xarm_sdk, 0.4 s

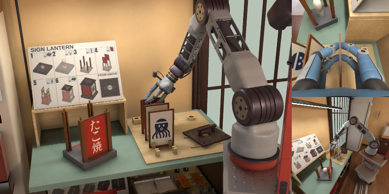R 695 -440 975, 63 28 -72, 43 -90 2, 0, tips 18 -7 146, 18 7 147, -18 7 146, -18 -7 145. Base. Camera 371 1147 1621, 20 -91 -36, -98 -20 -3
arm.set_servo_cartesian([695.2, -439.9, 975.2, 178.3, -43.7, 26.4])
arm.set_gripper_position(0)
arm.move_thumb(18.4, -7.0, 146.4)
arm.move_index(18.4, 7.3, 146.5)
arm.move_middle(-18.4, 7.4, 145.9)
arm.move_ring(-18.4, -7.2, 145.5)
base.move(0.0, 0.0, 0.0)

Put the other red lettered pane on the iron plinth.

arm.set_servo_cartesian([695.6, -439.0, 998.0, 178.4, -43.7, 26.3])
arm.set_gripper_position(4)
arm.move_thumb(18.4, 9.5, 138.7)
arm.move_index(18.4, -16.2, 133.9)
arm.move_middle(-18.4, -13.8, 134.7)
arm.move_ring(-18.4, 14.0, 134.4)
